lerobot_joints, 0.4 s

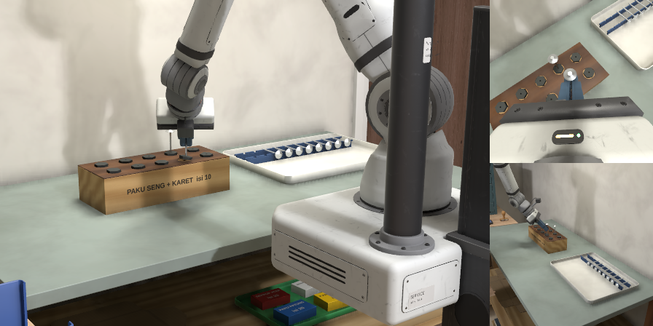R joints -24 30 124 -95 36 143, 584 91 117, 60 -37 -71, -53 -85 -1, 2. Torso joints 574. Base. Camera -813 948 506, 78 -56 -26, -58 -81 0
{"j1.pos": -24.0, "j2.pos": 30.0, "j3.pos": 124.3, "j4.pos": -95.1, "j5.pos": 35.8, "j6.pos": 142.8, "grip.pos": 2, "t1.pos": 574.2, "forward.pos": 0.0, "left.pos": 0.0, "turn_left.pos": 0.0}

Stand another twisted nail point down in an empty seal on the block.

{"j1.pos": -24.6, "j2.pos": 30.2, "j3.pos": 123.9, "j4.pos": -94.1, "j5.pos": 36.2, "j6.pos": 142.2, "grip.pos": 0, "t1.pos": 574.2, "forward.pos": 0.2, "left.pos": 0.0, "turn_left.pos": 0.0}
